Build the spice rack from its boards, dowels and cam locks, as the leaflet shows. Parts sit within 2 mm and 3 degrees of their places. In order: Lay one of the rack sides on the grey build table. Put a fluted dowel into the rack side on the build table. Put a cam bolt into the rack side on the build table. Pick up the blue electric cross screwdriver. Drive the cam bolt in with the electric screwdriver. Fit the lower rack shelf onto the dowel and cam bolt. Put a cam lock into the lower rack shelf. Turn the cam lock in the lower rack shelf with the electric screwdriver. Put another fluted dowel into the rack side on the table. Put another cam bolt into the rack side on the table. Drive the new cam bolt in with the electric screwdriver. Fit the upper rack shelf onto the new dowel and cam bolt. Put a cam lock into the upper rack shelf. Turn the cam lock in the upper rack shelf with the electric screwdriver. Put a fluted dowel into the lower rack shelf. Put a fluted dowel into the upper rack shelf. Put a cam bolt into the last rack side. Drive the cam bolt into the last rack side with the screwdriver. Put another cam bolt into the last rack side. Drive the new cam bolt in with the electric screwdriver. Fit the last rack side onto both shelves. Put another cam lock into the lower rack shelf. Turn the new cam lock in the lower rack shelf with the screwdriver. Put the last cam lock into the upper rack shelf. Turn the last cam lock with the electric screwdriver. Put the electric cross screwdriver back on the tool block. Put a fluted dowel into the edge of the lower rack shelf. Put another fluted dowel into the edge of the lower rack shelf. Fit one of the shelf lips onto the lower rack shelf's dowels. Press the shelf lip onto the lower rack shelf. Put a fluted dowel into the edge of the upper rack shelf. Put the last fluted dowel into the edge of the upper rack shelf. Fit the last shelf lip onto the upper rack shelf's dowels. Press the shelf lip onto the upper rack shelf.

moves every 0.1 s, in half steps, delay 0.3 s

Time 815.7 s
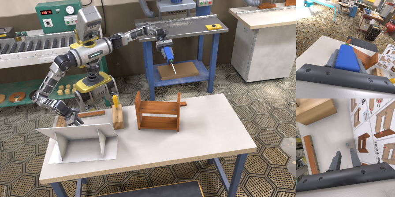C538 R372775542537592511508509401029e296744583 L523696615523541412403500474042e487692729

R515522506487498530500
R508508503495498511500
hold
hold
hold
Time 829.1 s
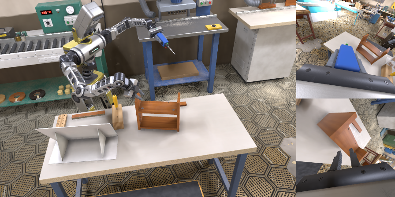C538 R474723546553580529540446574024e384713550 L517697678552541425418500443042e444692773

R405438525535520483500
R410440524533516484500
R417444521531516485500
R431450517528516488500
R448460512523512491500
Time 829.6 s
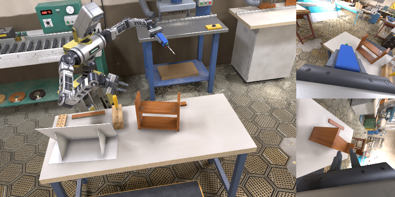C538 R450707551576554536538418542024e355724545 L517696678552541425418500443042e444692773

R467474506517508493500
hold
R497498500
hold
hold
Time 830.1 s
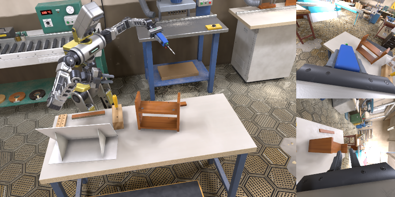C538 R433694555586537535533407517024e338727548 L517696678552541425418500443042e444692773

B500500497
B501500488
B502500475
R499502498 B503500462
L499498496 B504500451
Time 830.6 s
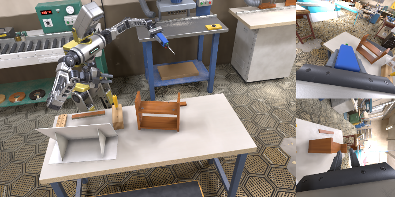C538 R432694555586536535533407516024e338727548 L517696677552541425418500443042e444692773

R499500498 B505500442
R499500499500502500500 B506500435
B506499430
R497500500 L499498499 B506499427
B506500426
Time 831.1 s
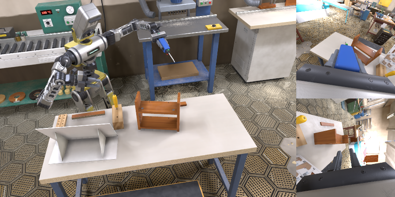C538 R416694545591536521535407511024e321727553 L518696652540541418410500456042e461692758

B506500428
B506500433
B505499440
B504499448
L500498504 B503500458
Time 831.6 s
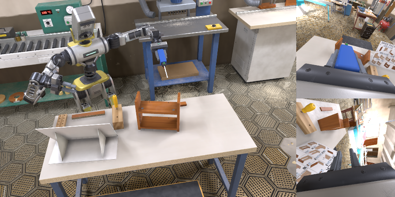C538 R379694533593536492536407500024e293727568 L509697604513541410401500486042e485692725

R502500501 B502500470
B501500484
R503498499500498500500 L501498503
R502498501
hold
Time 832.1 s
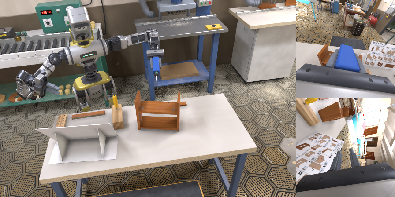C538 R358694532590536477536407494024e277727581 L498697580498541409400500502042e495692701

hold
hold
L493510478502508507500
L486522455507516517500
L479534432518522523500
L469536418528524524500
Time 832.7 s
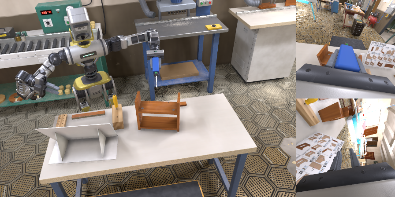C538 R358694532590536478536407494024e277727582 L499696581498541409400500502042e496692700

L462532420540518520500
L460528430549512512500
L460524444552504501500
L461520459555498493500
L463516473553492486500
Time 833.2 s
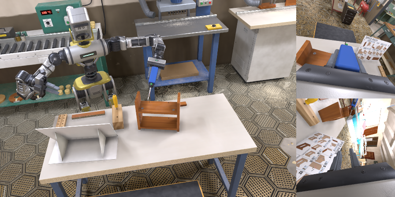C538 R358694532590536478536407494024e277727582 L492705562472557423404478518042e500693674

L463516483552490484500e457450407
L467514493551488479500
L466508501548488476500
L466506507548488476500
L469502511544488477500
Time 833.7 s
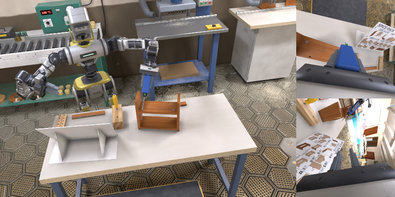C538 R358694532590536478536407494024e277727582 L481712552479590461403478503042e492683642

L480500508526492486500
hold
hold
L500498500500502500500
hold
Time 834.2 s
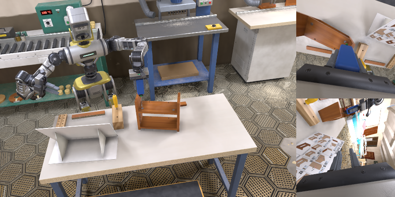C538 R358694531590536478536407494024e277727582 L473713553500600499401500487042e478674624

hold
hold
hold
hold
L499508502
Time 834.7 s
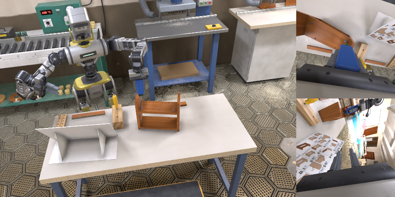C538 R358694532590536478536407494024e277727582 L473714553500600500401500488042e477674623

L501516504
L503518505
L501514503
L500510500
L500508500
